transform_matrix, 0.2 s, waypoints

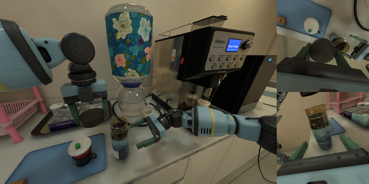R 512 -109 99, 1 98 -22, 100 -1 0, 108. L 504 45 236, 0 -1 -100, 15 -99 1, 76. Base. Head -17 22. Camera 208 -27 433, 89 -27 -38, -30 -96 0
right matrix: 0.003 1.000 0.007 0.512 0.221 -0.007 0.975 -0.109 0.975 -0.002 -0.221 0.099; gripper: 0.108
left matrix: 0.989 0.146 -0.003 0.504 0.146 -0.989 -0.007 0.045 -0.004 0.007 -1.000 0.236; gripper: 0.076
base: 0.000 0.000 0.000
head: -0.300 0.386

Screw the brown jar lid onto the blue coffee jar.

right matrix: 0.003 1.000 0.006 0.511 0.221 -0.007 0.975 -0.095 0.975 -0.002 -0.221 0.096
left matrix: 0.989 0.146 -0.003 0.504 0.146 -0.989 -0.008 0.044 -0.004 0.008 -1.000 0.236; gripper: 0.066
